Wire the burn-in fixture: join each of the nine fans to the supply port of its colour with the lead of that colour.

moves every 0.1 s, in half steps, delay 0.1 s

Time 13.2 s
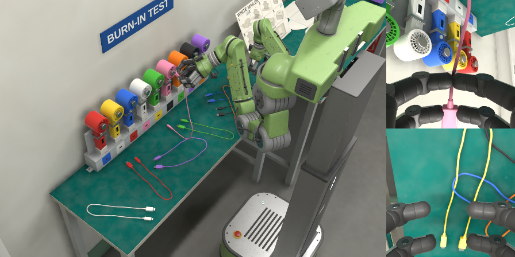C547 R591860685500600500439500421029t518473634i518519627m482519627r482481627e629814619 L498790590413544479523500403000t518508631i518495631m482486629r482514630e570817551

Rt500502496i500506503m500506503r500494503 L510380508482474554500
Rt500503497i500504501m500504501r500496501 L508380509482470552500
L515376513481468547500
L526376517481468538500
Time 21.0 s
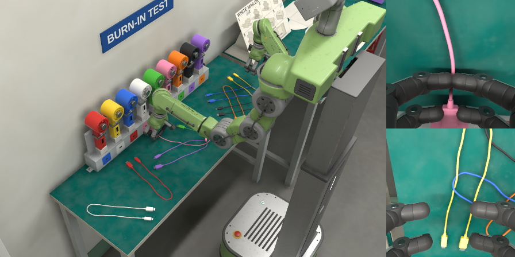C547 R591860685500600500439500421037t518473630i518526630m482526630r482473630e629815620 L471883596485598512440501420000t518507631i518495631m482486629r482514630e545826546

L494496503
L498494500
L498490500
L496486503
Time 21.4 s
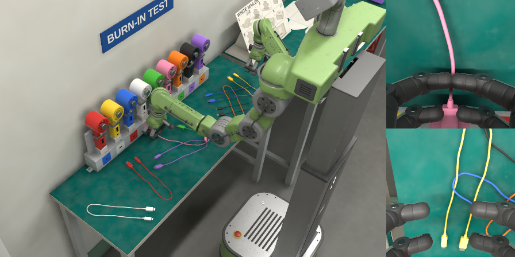C547 R591860685500600500439500421037t518473630i518526630m482526630r482473630e629815619 L470883597485598512440501420000t518507631i518495631m482486629r482514630e543826547

L494482503
L493484505
L491488506
L489492508502502502500
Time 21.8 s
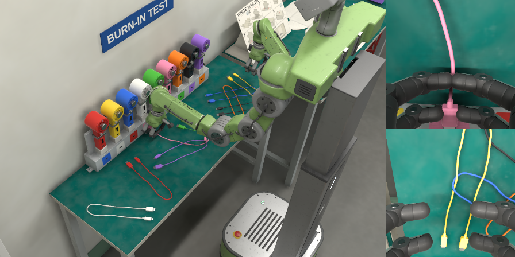C547 R591860685500600500439500421037t518473630i518526630m482526630r482473630e629815620 L469881597486598512440501420000t518507631i518495631m482486630r482514630e543825547

L487494509
L485496509
L486496511501502504500
L484496511
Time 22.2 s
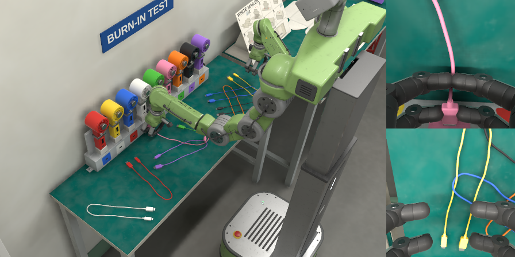C547 R592860684500600500439500421037t518473630i518526630m482526630r482473630e629815620 L468881598485598513440502420000t518507631i518495631m482486630r482514630e542824548

L484496511i500533468
L482496514502500502500
L482496514
Lt500477480
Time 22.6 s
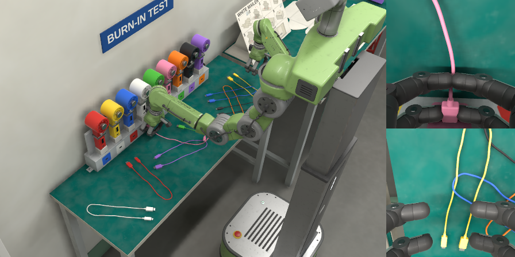C547 R592860684500600500439500421037t518473630i518526630m482526630r482473630e629815620 L467882599484598514440501420000t518507631i518495631m482486630r482514630e541824548

Li500533467m500532475
hold
hold
Lt500477479m500532474
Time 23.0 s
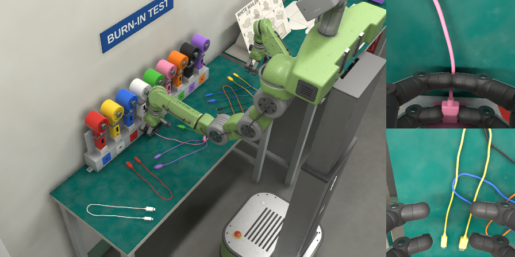C547 R592860684500600500439500421037t518473630i518526630m482526630r482473630e629815620 L466882599484598514440502420000t518507631i518495632m482486629r482514630e541824549

Lt500479481i500531469m500530476r500469476
L493494505t500491490i500517484m500518488r500481487
L496492503t500509498i500492496m500498498r500501498
L500492500t500519500i500478499m500487501r500513501
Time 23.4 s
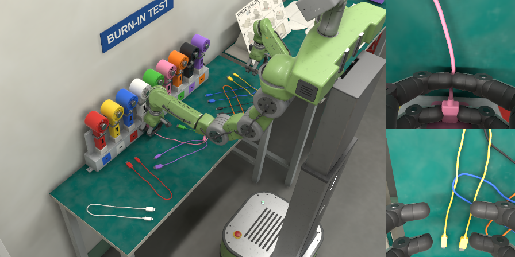C547 R592860684500600500439500421037t518473630i518526630m482526630r482473630e629815620 L466882599484598514440502420000t518508631i518496631m482486630r482514630e541824548

L502490500t500521501i500475500m500485501r500515501
Lt500514501m500487502r500513501
L506494497t500504500i500493501m500495501r500505501
hold
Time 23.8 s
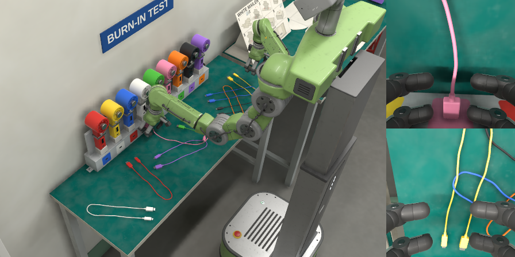C547 R591860685500600500439500421037t518473630i518526630m482526630r482473630e629815620 L466881599484598514439501420038t518528631i518474630m482473630r482527630e541824548

L504494497m500501500r500499500
L505488495i500501500
L512478489
L524466479
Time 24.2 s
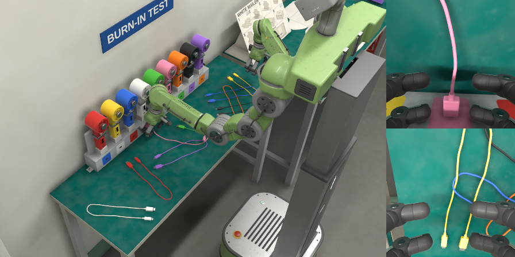C547 R591860685500600500439500421037t518473630i518526630m482526630r482473630e629815620 L467879599484598514439502420039t518527631i518472631m482472631r482528631e542824548

L544460465
L567462446498502498500
L573468425495504497500
L550478403492506491500
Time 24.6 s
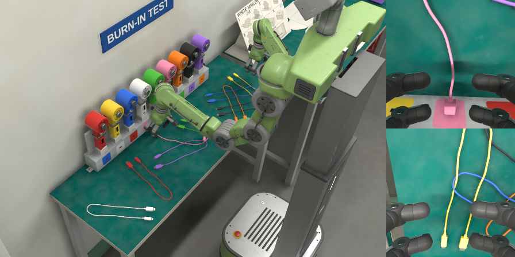C547 R591860685500600500439500421037t518473630i518526630m482526630r482473630e629815619 L478871590484598514439501421039t518527631i518473631m482473631r482527630e553829540

L515488389489510488500
L475494385487512484500
L449500388485512485500
L432502393485512485500
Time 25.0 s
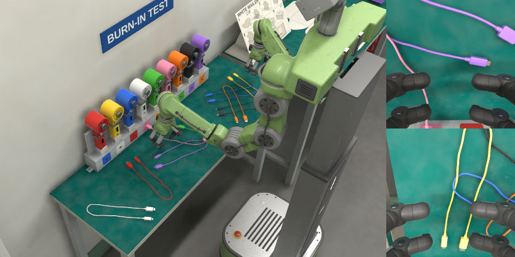C547 R591860685500600500439500421037t518473630i518526630m482526630r482473630e629815620 L479868567493599507433501425039t518527631i518473631m482473631r482527630e550826534

L420506406485512487500
L404510425488510490500
L400516448491506494500
L413516470
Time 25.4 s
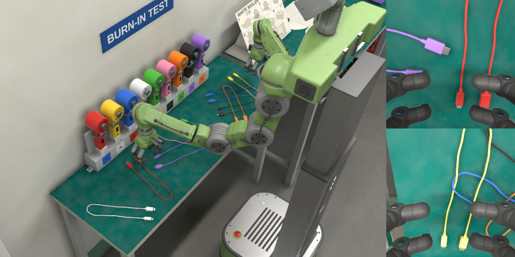C547 R591860685500600500439500421037t518473630i518526630m482526630r482473630e629815620 L461871549503600499428501431039t518527631i518473631m482473631r482527630e531818534

L438512488
L471504496
hold
hold
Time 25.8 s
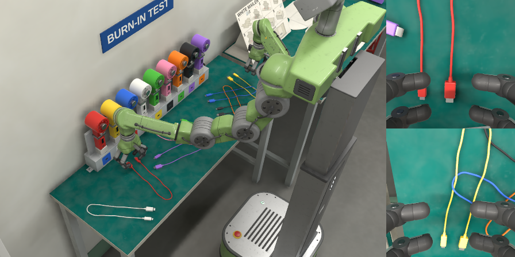C547 R591860685500600500439500421037t518473630i518526630m482526630r482473630e629815619 L449873546504600497428501431039t518527631i518473631m482473631r482527630e524814534

hold
hold
L500522500504502499500t500499500i500502500m500502500r500498500
L502544500509502496500t500495500i500505500m500505500r500495500
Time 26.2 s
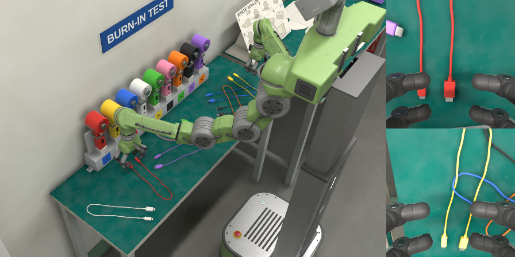C547 R591860685500600500439500421037t518473630i518526630m482526630r482473630e629815619 L450873546503600498427500431039t518527631i518473631m482473631r482527630e524814534

L504554497509502494500i500505500
R502498500 L504550497507500497500i500505500m500505500r500495500
L504540499504500499500t500498500m500504500r500496500
L504528499t500498500i500505500m500505500r500495500
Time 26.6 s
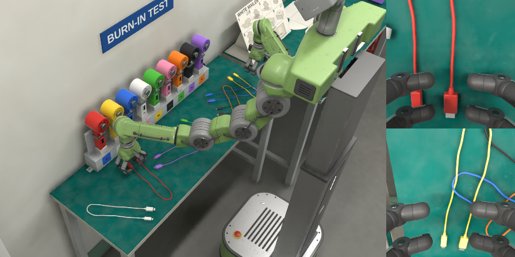C547 R591860685500600500439500421037t518473630i518526630m482526630r482473630e629815620 L450884546506600503427507432029t518523631i518478631m482477631r482523630e522815533

L502516500t500497500
L502510500t500497500
Lt500500499i500502499m500502499
Lt500497498i500506497m500506497r500494498
